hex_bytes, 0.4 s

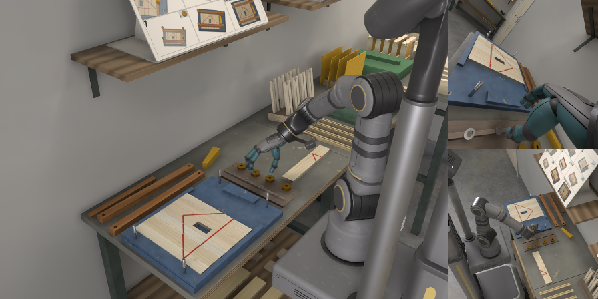R 103 719 1043, -17 99 -3, -97 -17 -17, 49, tips 13 9 104, 17 70 105, 3 70 105. Base. Camera 807, 0 53 85, 100 1 0

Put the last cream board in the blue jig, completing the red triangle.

5F95687948B2797B8464B800800800800800800800800800800800800
